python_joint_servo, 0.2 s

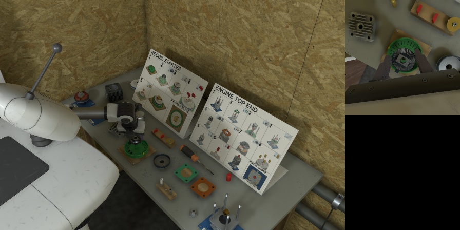R joints -89 104 76 137 91 85 -80, 613 130 923, 33 17 -93, 48 -88 0, 55. Torso joints 547. Base. Camera -82 -605 1886, 61 46 -64, 60 -80 0
arm.servo_j([-1.545, 1.819, 1.323, 2.390, 1.597, 1.477, -1.394])
arm.gripper.move(0.055)
torso.move(0.547)
base.move(0.000, 0.000, 0.000)

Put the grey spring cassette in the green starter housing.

arm.servo_j([-1.541, 1.815, 1.343, 2.389, 1.615, 1.472, -1.406])
arm.gripper.move(0.045)
